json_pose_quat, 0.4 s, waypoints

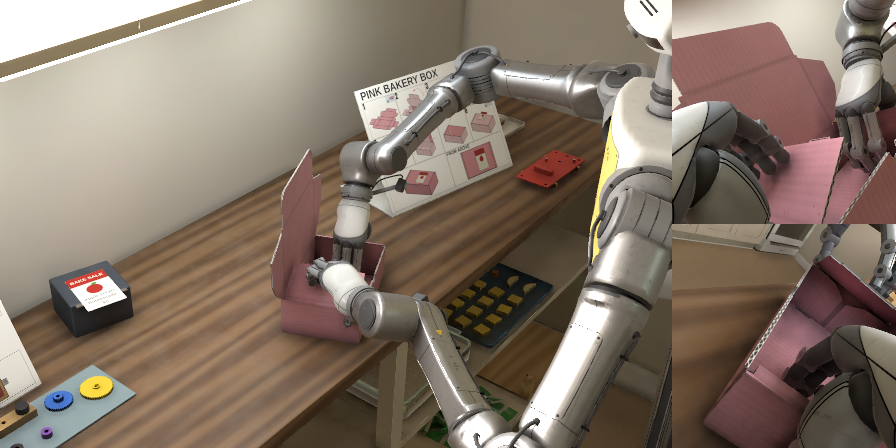R 574 -95 17, 0 3 -100, -3 100 3, 52, tips 13 17 134, 25 85 135, 7 84 135, -11 85 131. L 559 102 90, 31 -49 -81, -66 50 -56, 80, tips 11 -3 133, 25 -100 135, 7 -99 135, -11 -99 132. Base. Camera 223 1409 1063, 22 -83 -52, -96 -26 2
{"right": {"position": [0.574, -0.095, 0.017], "rotation": [0.002, -0.016, 1.000, 0.014], "gripper": 0.052, "thumb": [0.013, 0.017, 0.134], "index": [0.025, 0.085, 0.135], "middle": [0.007, 0.084, 0.135], "ring": [-0.011, 0.085, 0.131]}, "left": {"position": [0.559, 0.102, 0.090], "rotation": [0.041, -0.396, 0.866, -0.302], "gripper": 0.080, "thumb": [0.011, -0.003, 0.133], "index": [0.025, -0.100, 0.135], "middle": [0.007, -0.099, 0.135], "ring": [-0.011, -0.099, 0.132]}, "base": [0.000, 0.000, 0.000]}

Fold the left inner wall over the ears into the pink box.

{"right": {"position": [0.574, -0.097, 0.005], "rotation": [-0.001, -0.014, 1.000, -0.002], "gripper": 0.056, "thumb": [0.013, 0.018, 0.134], "index": [0.025, 0.091, 0.136], "middle": [0.007, 0.087, 0.137]}, "left": {"position": [0.563, 0.096, 0.080], "rotation": [0.048, -0.395, 0.890, -0.221], "gripper": 0.079, "index": [0.026, -0.097, 0.135], "middle": [0.007, -0.098, 0.135]}}
